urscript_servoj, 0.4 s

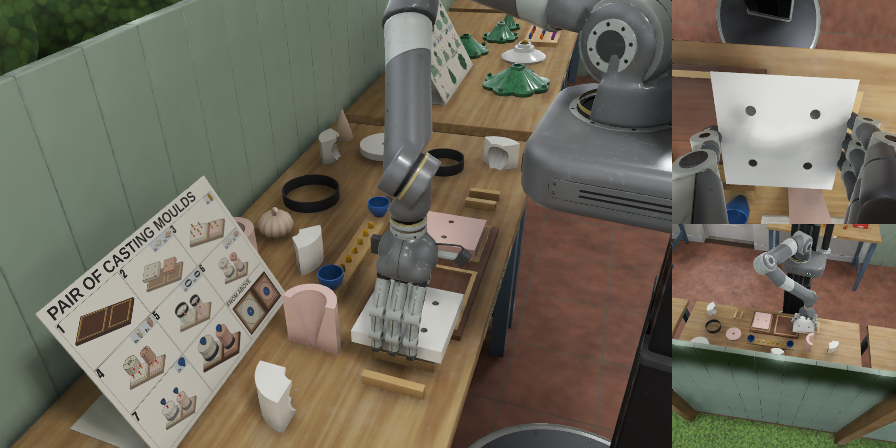R joints 26 75 46 136 -130 58 2, 333 140 894, 0 0 -100, -11 99 0, 152, tips 0 -94 175, 30 85 177, 0 85 177, -30 85 177. Torso joints 980. Base. Camera 1 896 1619, 44 -71 -54, -87 -49 -7
servoj([0.4510, 1.3135, 0.8014, 2.3814, -2.2628, 1.0062, 0.0325])
rq_move(0)
set_thumb([0.000, -0.094, 0.175])
set_index([0.030, 0.085, 0.177])
set_middle([0.000, 0.085, 0.177])
set_ring([-0.030, 0.085, 0.177])
set_torso([0.980])
set_base([0.000, 0.000, 0.0000])

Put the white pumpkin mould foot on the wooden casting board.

servoj([0.6588, 1.2092, 0.6800, 2.3991, -2.2553, 0.8302, -0.1109])
rq_move(19)
set_thumb([0.000, -0.065, 0.184])
set_index([0.030, 0.069, 0.181])
set_middle([0.000, 0.068, 0.181])
set_ring([-0.030, 0.070, 0.181])
set_base([0.000, 0.000, 0.0003])
